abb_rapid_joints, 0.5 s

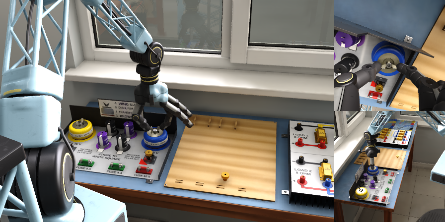R joints -34 43 -27 108 29 35 45, 683 131 70, 2 -3 -100, 55 -84 4, 32, tips 0 -30 175, 30 125 156, 0 26 178, -30 120 160. Torso joints 505. Base. Camera -294 -512 841, 73 44 -52, 49 -87 -4
MoveAbsJ [-33.6,43.2,-27.2,108.2,29.4,34.9,45.3], vmax, fine, tool0;
g_MoveTo 32.3;
Set_thumb [0.0,-29.8,175.4];
Set_index [30.3,124.8,156.5];
Set_middle [0.0,25.8,177.8];
Set_ring [-30.3,120.3,159.9];
Set_torso [504.8];
Set_base [0.0,0.0,0.0];

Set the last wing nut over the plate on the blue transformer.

MoveAbsJ [-33.0,42.5,-28.3,110.3,29.9,33.3,42.9], vmax, fine, tool0;
g_MoveTo 39.0;
Set_thumb [0.0,-34.5,175.8];
Set_index [30.3,123.3,156.9];
Set_middle [0.0,29.9,177.9];
Set_ring [-30.3,119.5,161.6];
